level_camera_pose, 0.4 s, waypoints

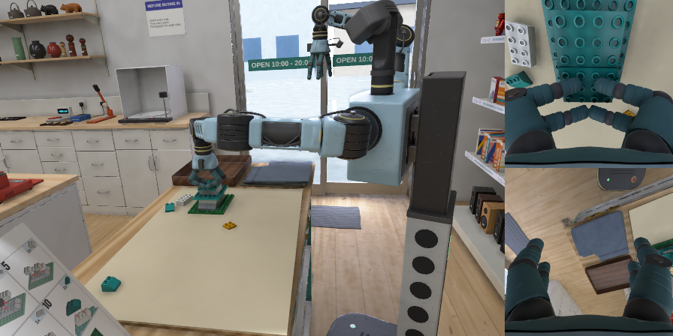R 267 92 1425, 0 100 0, -53 0 -85, 112, tips 19 -66 131, 19 66 131, -19 66 131, -19 -66 131. L -180 435 1109, 0 100 1, 98 0 -18, 12, tips 19 13 108, 19 -15 108, -19 -7 105, -19 7 105. Base. Camera 518, -2 31 95, 100 6 0
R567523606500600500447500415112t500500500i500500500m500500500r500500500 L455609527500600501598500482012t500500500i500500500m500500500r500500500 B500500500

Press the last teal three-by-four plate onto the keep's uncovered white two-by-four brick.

R566523606500600500447500415112 L455613527500600500598500482000t500495497i500509495m500501499r500500499
